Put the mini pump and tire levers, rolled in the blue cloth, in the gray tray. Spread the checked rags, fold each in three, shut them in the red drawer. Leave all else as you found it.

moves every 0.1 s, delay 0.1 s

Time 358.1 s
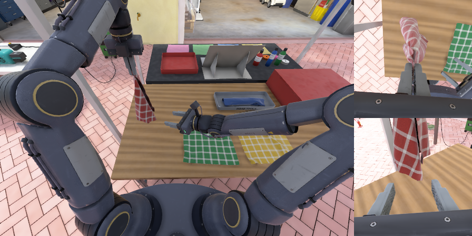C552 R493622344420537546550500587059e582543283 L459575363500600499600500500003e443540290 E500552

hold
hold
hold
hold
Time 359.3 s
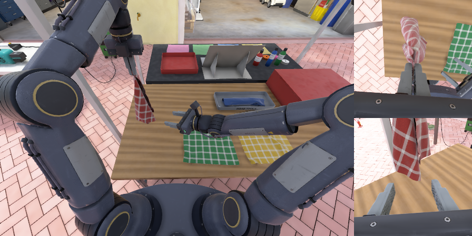C552 R493622344420537546550500587059e582543283 L459575363500600499600500500003e443540290 E500552

hold
hold
hold
hold
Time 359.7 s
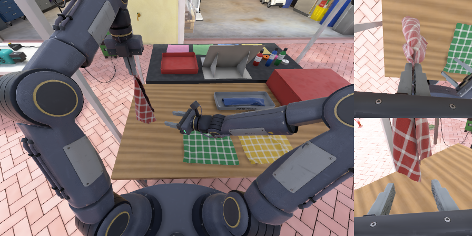C552 R493622344420537546550500587059e582543283 L459575363500600499600500500003e443540290 E500552

hold
hold
hold
hold
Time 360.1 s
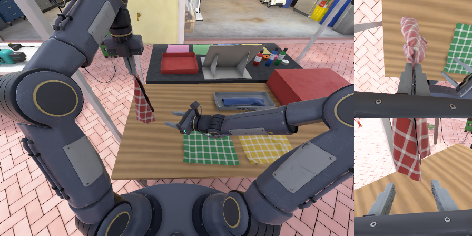C552 R493622344420537546550500587059e582543283 L459575363500600499600500500003e443540290 E500552

hold
hold
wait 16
R499499500 L500499498501498500500
R497500502500500500497 L500499497501495500500
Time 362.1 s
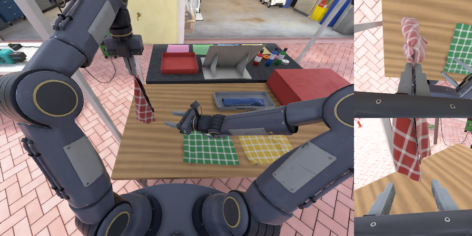C552 R493622344420537546550500587059e582543283 L459575363500600499600500500003e443540290 E500552

R496500503 L500499496500492500500
R495501504 L500499495500490500500
R495500505500500500497e492499505 L500499495500490500500
R494500505500500500495 L500499495500489500500
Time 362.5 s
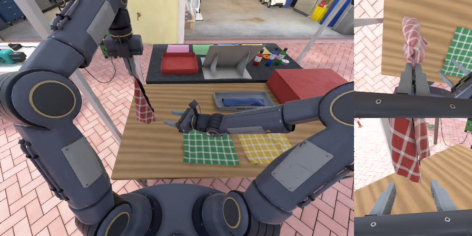C552 R491622345420537546550500587056e581544285 L459575362500600500600500510003e442540289 E500552

R494500505 L500499495500489500500
R495501505500501500497e492500505 L500499495500489500500
R495500505e491499504 L500499495500490500500
R495500504e491499505 L500500494500490500500
